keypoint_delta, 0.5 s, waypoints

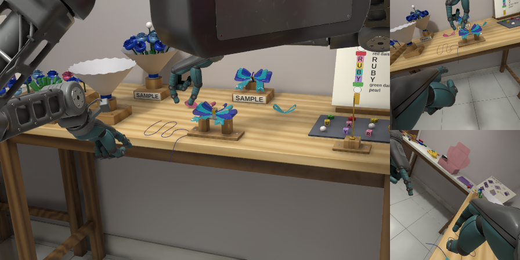R -54 425 1398, -14 99 3, -96 -14 23, 11, tips 15 29 125, 15 65 126, 7 44 75, -10 40 66. L -207 508 1160, 27 95 -12, -14 -9 -99, 0, tips 30 -82 89, 27 -143 97, 5 -40 64, -10 -38 59. Base. Camera 1348, -2 34 94, 100 6 0

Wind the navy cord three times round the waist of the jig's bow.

R449569462530492558521495558t500500500i500500500m500500500r500500500 L501500502500500495501501504t500500500i500500500m500500500r500500501 B500500500
